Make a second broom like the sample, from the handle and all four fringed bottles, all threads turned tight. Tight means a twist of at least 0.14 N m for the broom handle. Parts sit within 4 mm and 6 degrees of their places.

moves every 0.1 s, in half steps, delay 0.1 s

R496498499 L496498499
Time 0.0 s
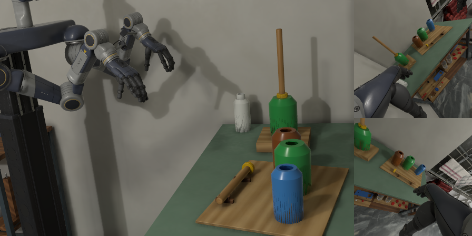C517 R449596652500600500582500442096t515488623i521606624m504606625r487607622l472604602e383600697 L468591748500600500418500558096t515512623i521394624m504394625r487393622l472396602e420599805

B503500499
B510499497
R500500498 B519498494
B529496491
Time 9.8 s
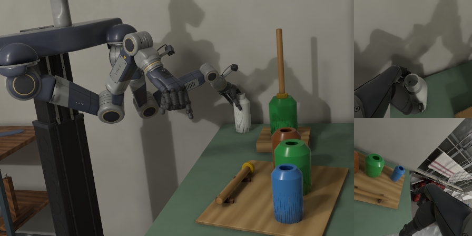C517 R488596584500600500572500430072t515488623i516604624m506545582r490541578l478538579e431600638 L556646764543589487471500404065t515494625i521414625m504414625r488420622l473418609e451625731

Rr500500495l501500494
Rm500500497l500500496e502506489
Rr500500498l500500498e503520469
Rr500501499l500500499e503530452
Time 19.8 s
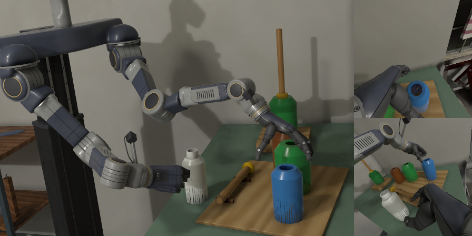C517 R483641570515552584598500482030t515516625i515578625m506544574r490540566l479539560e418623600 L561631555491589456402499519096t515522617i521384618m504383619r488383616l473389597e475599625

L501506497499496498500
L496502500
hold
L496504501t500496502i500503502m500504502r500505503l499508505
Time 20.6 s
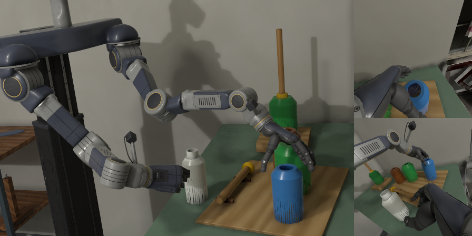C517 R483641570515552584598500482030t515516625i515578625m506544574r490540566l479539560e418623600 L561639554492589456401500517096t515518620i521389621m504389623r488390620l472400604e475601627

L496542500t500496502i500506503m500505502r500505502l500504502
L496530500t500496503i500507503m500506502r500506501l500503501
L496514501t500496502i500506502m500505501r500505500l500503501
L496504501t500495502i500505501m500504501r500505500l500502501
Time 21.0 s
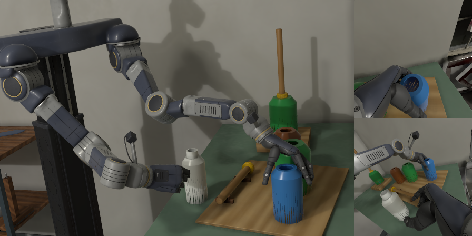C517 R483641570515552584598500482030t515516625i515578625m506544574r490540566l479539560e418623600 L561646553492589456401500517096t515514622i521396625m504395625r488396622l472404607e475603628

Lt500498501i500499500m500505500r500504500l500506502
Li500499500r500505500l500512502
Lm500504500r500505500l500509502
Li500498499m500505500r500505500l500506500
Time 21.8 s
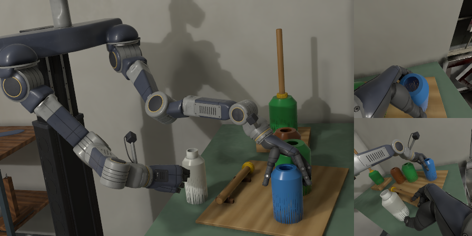C517 R483641570515552584598500482030t515516625i515578625m506544574r490540566l479539560e418623600 L561646553492589456401500517096t515514622i521395625m504407625r488409622l472421609e475603628

Li500501500m500499500r500499500l500503500
Lt500491503i500504502m500501500r500496500l500482498
Lt500483504i500507502m500503500
Lt500477504i499509502m500505499
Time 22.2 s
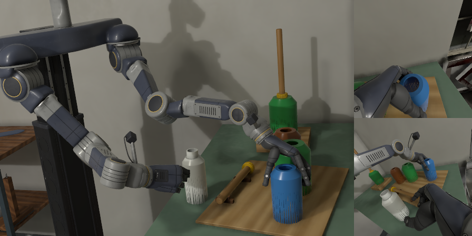C517 R483641570515552584598500482030t515516625i515578625m506544574r490540566l479539560e418623600 L561646553492589456401500517093t515510624i521398626m504406625r488408622l472408608e475603628

Lt500480503m500507499
L499500503t499482503i499513502m500512499r500503500l500503501
Lt499485502
Lt499485503
Lt499483503i500507502
hold
L499496503
L498472505
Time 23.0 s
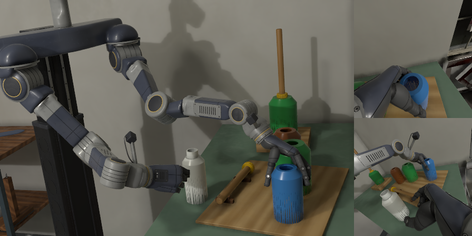C517 R483641570515552584598500482030t515516625i515578625m506544574r490540566l479539560e418623600 L561646553492589456401500517090t515508624i522399626m504407625r488409622l472408608e475603628

L494440511500504500500i499512502r500502500
L483416533500512500500e480496486
L471408557500520500500e475504491
L461410575500526500500t499481503i500508501e480510497
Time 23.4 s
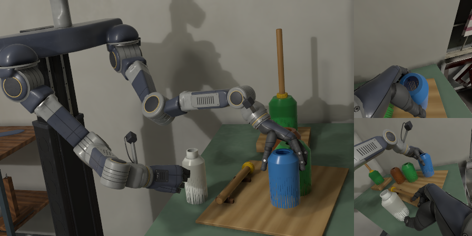C517 R483641570515552584598500482030t515516625i515578625m506544574r490540566l479539560e418623600 L557630560489589457403500525088t515508624i521402626m504406625r488410622l472408608e470603626

L457414583500530500500e489506500
L456416586500532500500
L454416587501532502500
L445420584501534502500m501513500r500503500
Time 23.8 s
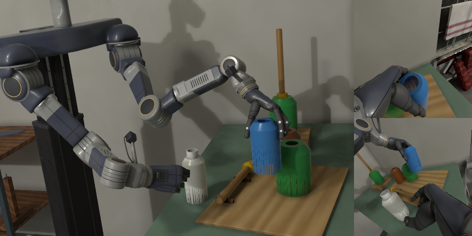C517 R483641570515552584598500482030t515516625i515578625m506544574r490540566l479539560e418623600 L548612578480589460411500546086t515505625i521403626m504406625r488410622l472408608e469604626

L430428579501538502500
L413440568501540502500
L403454555499540503500
L420474536501532502500e491498495
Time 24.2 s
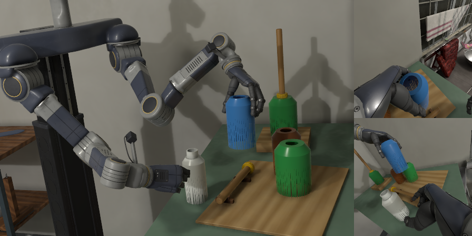C517 R483641570515552584598500482030t515516625i515578625m506544574r490540566l479539560e418623600 L530599593469589467427501569086t515505625i521403626m504406626r488410622l472408608e470604626

L443490518501522502500e489498494
L459492510500514500500t498485503m500514499e463458461
L459494510500514500500e438418436
L452496508501516502500e440412444
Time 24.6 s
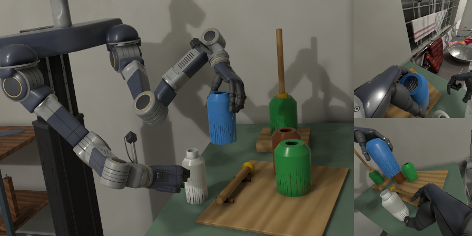C517 R483641570515552584598500482030t515516625i515578625m506544574r490540566l479539560e418623600 L520598597465589471437501577089t514509624i521403626m504406626r488410622l472408608e462595619

L445498509503518501500i499506501m500513499r500501500e440414457
L423498513502524499500e425394461
L407498515500530500500e420392471
L419498512502526499500e439422487
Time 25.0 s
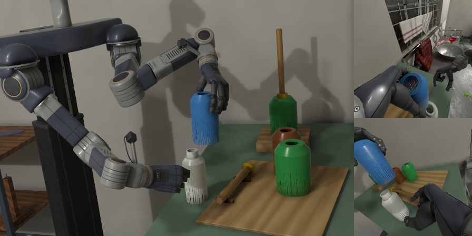C517 R483641570515552584598500482030t515516625i515578625m506544574r490540566l479539560e418623600 L506598599461589476448501586089t514508624i521403626m504406626r487410622l472408608e450580612

L445498509502518499500e460448496
L474500506
hold
hold
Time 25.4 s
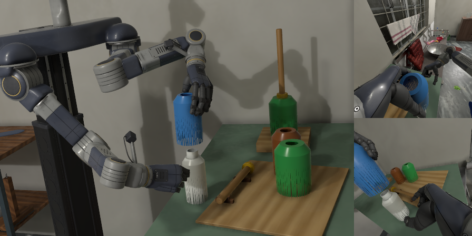C517 R483641570515552584598500482030t515516625i515578625m506544574r490540566l479539560e417623600 L496598601459589481458500591089t514508624i521403626m504406626r487410622l472408608e440568610

hold
L499498503500502500500
hold
L498498501500500500500
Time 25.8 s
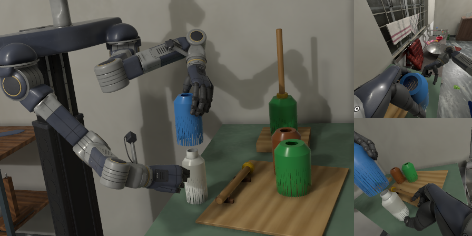C517 R483641570515552584598500482030t515516625i515578625m506544574r490540566l479539560e417623600 L496598601459589481459500591089t514508624i521403626m504406626r487410622l472408608e440568610

Lt500483503i500506502r500503500
hold
hold
Li500509502r501501500
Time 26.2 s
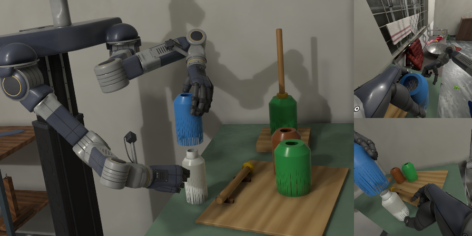C517 R483641570515552584598500482030t515516625i515578625m506544574r490540566l479539560e417623600 L496598600459589481459500591088t514506625i521401626m504407626r487410622l472408608e440568610

L500498504
hold
hold
hold
Re499508496
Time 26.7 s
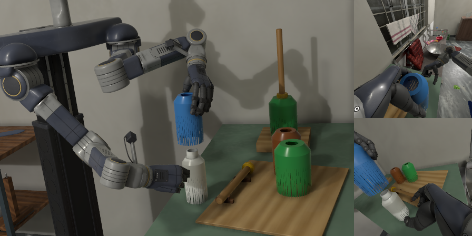C517 R483641570515552584598500482030t515516625i515578625m506544574r490540566l479539560e417623600 L496598601459589481459500591088t514506625i521401626m504407626r488410622l472408608e440568610

Re486516491 Le500496500
Re474520484
Re469518480
Re469516480
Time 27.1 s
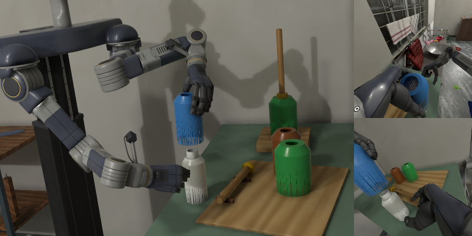C517 R483640570515552584598500482030t515516625i515578625m506544574r490540566l479539560e414626598 L496598601459589481459500591088t514506625i521401626m504407626r488410622l472408608e440567610

Re470514479
Re470514479
Re470512477
Re472510477
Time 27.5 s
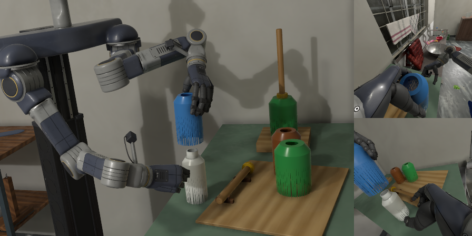C517 R483641570515552584598500482030t515516625i515578625m506544574r490540566l479539560e408629594 L496598601459589481459500591088t514506625i521401626m504407626r488410622l472408608e440567610

hold
Re490502491 L499498503
hold
hold
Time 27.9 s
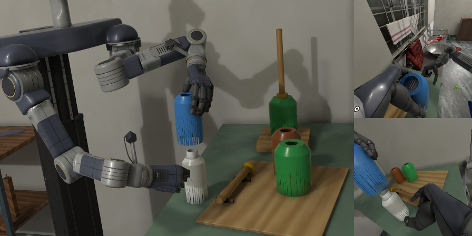C517 R483641570515552584598500482030t515516625i515578625m506544574r490540566l479539560e403631591 L496598601459589481459500591088t514506625i521401626m504407626r488410622l472408608e440567610

hold
L499498503500492500500e491492499
L499498503500484500500e481484501
L497498503500474500500e462476502
